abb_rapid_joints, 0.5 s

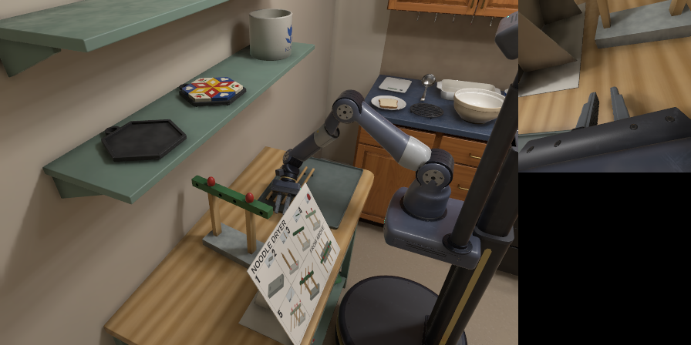R joints 0 66 73 -122 -66 -135, 560 172 899, -9 78 -62, 99 12 0, 22. Torso joints 582. Base. Camera 142 1182 1865, 37 -73 -58, -90 -44 -2
MoveAbsJ [0.3,66.3,72.5,-121.6,-66.2,-134.6], vmax, fine, tool0;
g_MoveTo 22.5;
Set_torso [582.0];
Set_base [0.0,0.0,0.0];

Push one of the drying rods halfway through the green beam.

MoveAbsJ [13.0,64.4,72.8,-127.5,-73.6,-137.6], vmax, fine, tool0;
